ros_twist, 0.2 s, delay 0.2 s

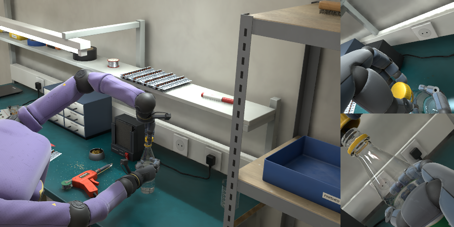R 607 303 109, -11 99 -7, 99 11 0, 21, tips 17 23 102, 26 60 105, 7 60 105. L 619 275 228, 0 1 -100, 1 -100 -1, 22, tips 16 -15 106, 26 -52 107, 7 -52 107. Camera 637 -1267 937, 3 93 -37, 100 -3 3

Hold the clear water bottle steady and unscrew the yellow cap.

right_twist: {linear: {x: 0.000, y: 0.001, z: 0.000}, angular: {x: 0.00, y: 0.00, z: 0.00}}
right_gripper: {position: 0.006}
right_thumb: {thumb_x: 0.000, thumb_y: 0.000, thumb_z: 0.000}
right_index: {index_x: 0.000, index_y: 0.000, index_z: 0.000}
right_middle: {middle_x: 0.000, middle_y: 0.000, middle_z: 0.000}
left_twist: {linear: {x: -0.003, y: -0.002, z: 0.047}, angular: {x: 0.00, y: 0.00, z: 0.00}}
left_gripper: {position: 0.007}
left_thumb: {thumb_x: 0.000, thumb_y: 0.000, thumb_z: 0.000}
left_index: {index_x: 0.000, index_y: 0.000, index_z: 0.000}
left_middle: {middle_x: 0.000, middle_y: 0.000, middle_z: 0.000}
